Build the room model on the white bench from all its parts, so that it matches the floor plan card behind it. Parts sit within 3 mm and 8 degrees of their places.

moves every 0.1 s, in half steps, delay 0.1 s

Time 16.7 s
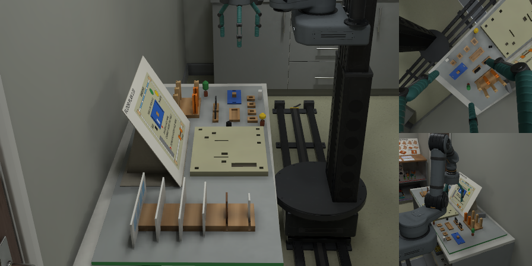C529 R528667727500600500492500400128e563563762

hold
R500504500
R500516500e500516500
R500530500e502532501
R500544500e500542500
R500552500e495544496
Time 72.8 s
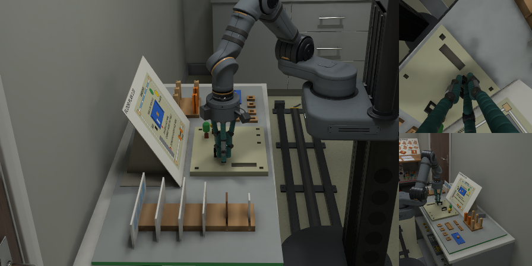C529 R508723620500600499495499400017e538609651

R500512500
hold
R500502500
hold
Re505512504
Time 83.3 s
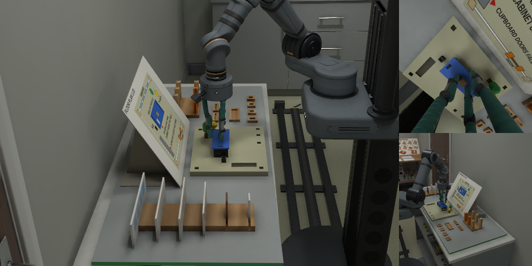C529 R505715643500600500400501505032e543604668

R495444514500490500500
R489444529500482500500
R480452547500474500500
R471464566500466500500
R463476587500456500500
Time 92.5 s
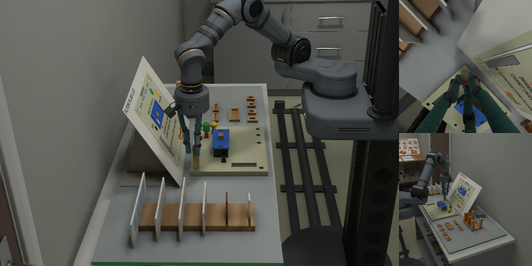C529 R486714614500600499400500506021e527614648

hold
hold
R500500500
hold
hold
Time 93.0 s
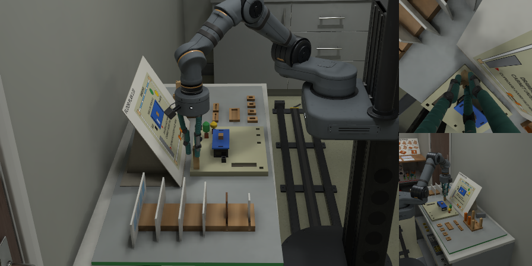C529 R486714614500600500400500506021e527614647

hold
R500500500500500500510
R500500500500500500508
hold
hold
hold
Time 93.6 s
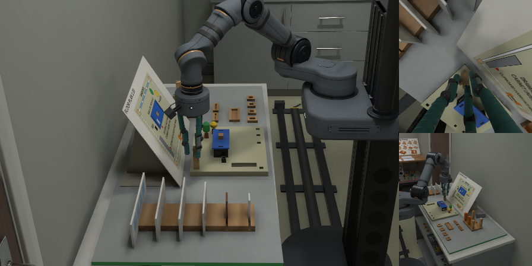C529 R486714614500600500400500506029e527614647

hold
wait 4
R501482498
R500458500
R500434503500504500500
R501420506500510500500
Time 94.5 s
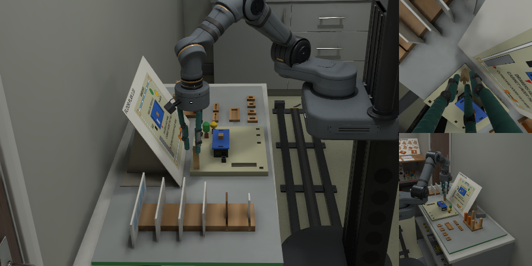C529 R486706614500600499400500507029e529610649

R500418513501514498500
R502426521501518498540
R503432532501520498540
R504436545500522497540
R504444555501524496540
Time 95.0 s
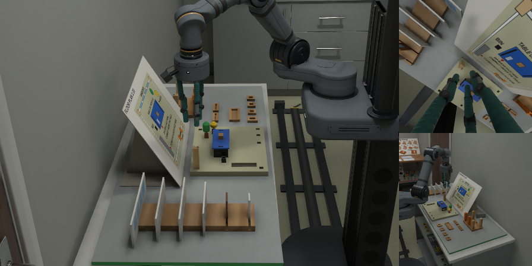C529 R487685621500600499403500524041e534602656

R504454562501524496540
R504462568500526497540
R506466579501530498540
R507472592500534497537
R507480602498538496500
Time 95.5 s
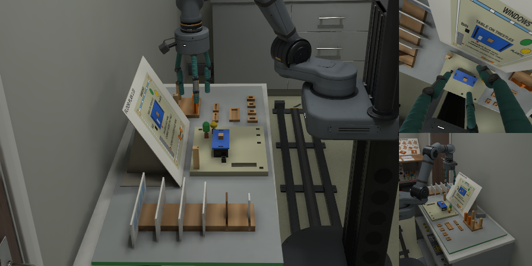C529 R488675642502600498413503549085e540597668

R506486609499542494500
R507492615501546496500
R508498618500548497500
R508500620497550498500e521500563
R504500620497550498500e513504560
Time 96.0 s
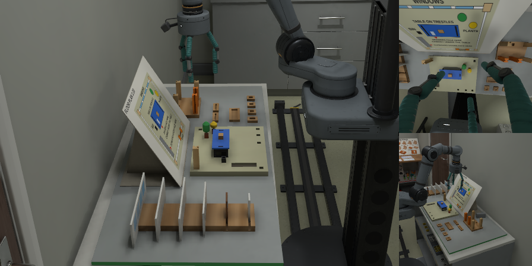C529 R490673669503600495438506578104e545595681

R497500615497546498500e505506551
R489500606498542499500e494510545
R481500596500540497500e484514543
R472500589498538499500
R459502579498536499500
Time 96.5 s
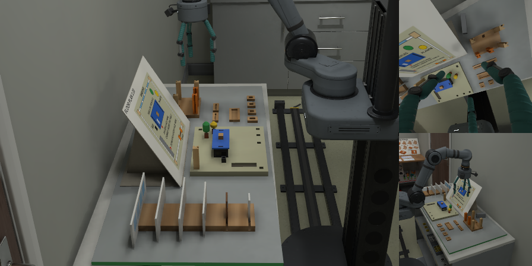C529 R487673701502599490479510597104e543599698

R448502564500532500500
R439502549500528500500
R427502535499528502500
R417504525499528502500
R415510517499528502500
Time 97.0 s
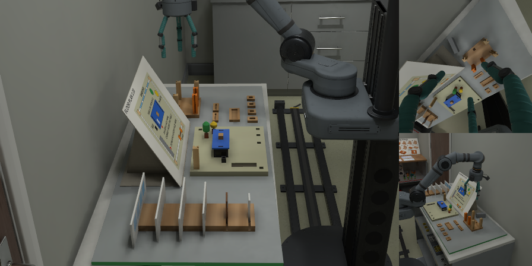C529 R470673714499599487508513599104e524611704

R419518512502524501500
R433526510502520501500
R448534506500516503500e435576497
R459538505500514503500e447578491
R466550505500514503500e467546488
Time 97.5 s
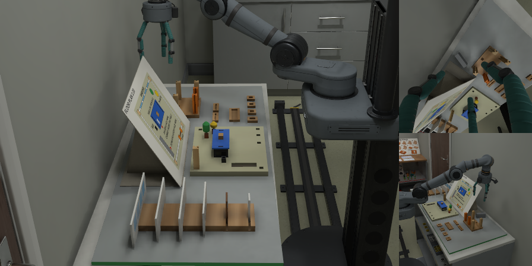C529 R454681717496599487526514596104e505632703

R470568503500514500500e488514479
R480588503500512500500e498496466
R489600502502508501500e497502463
R494608498
R496604499
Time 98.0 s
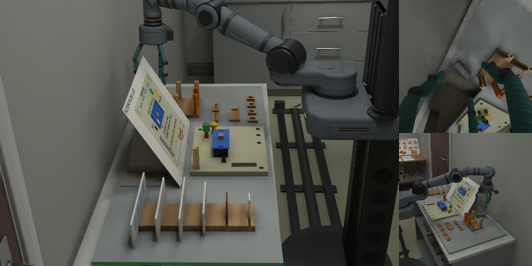C529 R450705718496599486535514593104e503636697

R499582502
R500556500
R498530499
hold
hold
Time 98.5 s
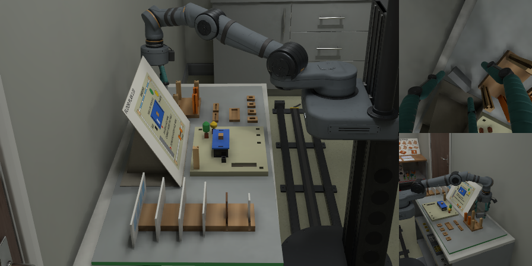C529 R450719718495599487535514593104e502642694

hold
R502516497
R505532494500502500500
R504540495
R501534498
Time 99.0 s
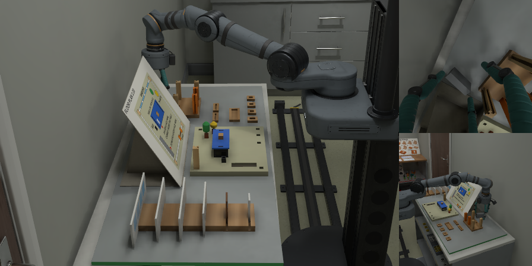C529 R450724717495599487536514592104e503644693

R500520500
R500506500
R500500500
hold
R500500500500500500483
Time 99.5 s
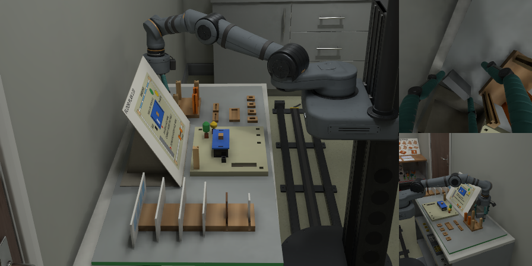C529 R450726717495599487535514592104e502645693

hold
R500500500
hold
hold
hold
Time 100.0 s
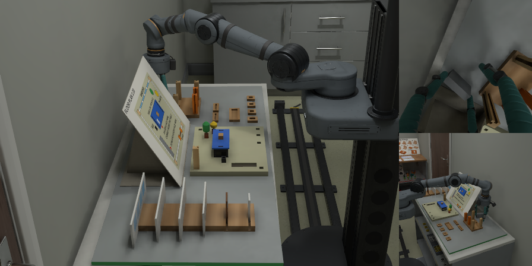C529 R450726717495599487535514592091e502645693

hold
R500502500500500500507
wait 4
R500480503
R501456506
R500426513
R501406518
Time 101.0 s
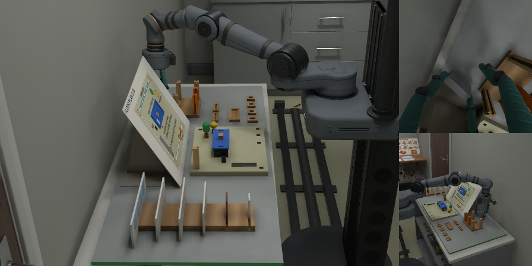C529 R450720718495599487535514593091e503642693

R505406521
R513420517
R530438507
R551452498500496500500
R580468487500482500500
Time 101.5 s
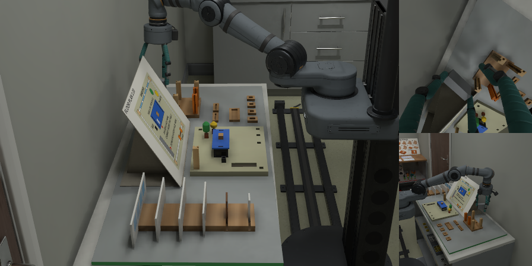C529 R457698722494599487534514593091e509627696

R599482476500466497500
R606494471500454497500
R602500466501446496500
R594502457501440496500
R585502446501438496500
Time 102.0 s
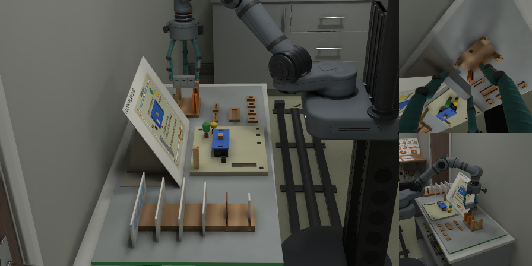C529 R481695714498599487498513599091e523613686

R576504431501432496500
R568504421501424496500
R557504413500422497500
R548504411500422497500
R538504411501422498500
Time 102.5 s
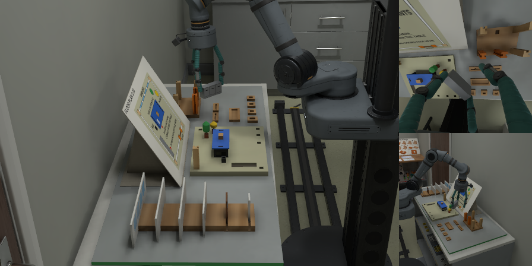C529 R499696694507599490437512576091e534602668

R532504409501422498500e530484425
R529504410500422497500e528490429
R527504410500422497500
R527504413500424497500
R525504412500424500500
